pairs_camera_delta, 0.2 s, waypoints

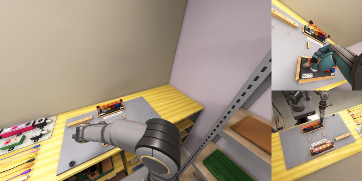R -206 260 567, 1 81 59, 12 -59 80, 15, tips 13 25 104, 21 53 105, 4 54 104. Base. Camera 624, 0 -83 -55

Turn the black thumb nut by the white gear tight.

position x=-1 y=+0 z=+0 rotation rx=+0.0 ry=+7.1 rz=+4.7 grip=-15 thumb thumb_x=+2 thumb_y=+20 thumb_z=-7 index index_x=-3 index_y=-11 index_z=-4 middle middle_x=+0 middle_y=-9 middle_z=-4
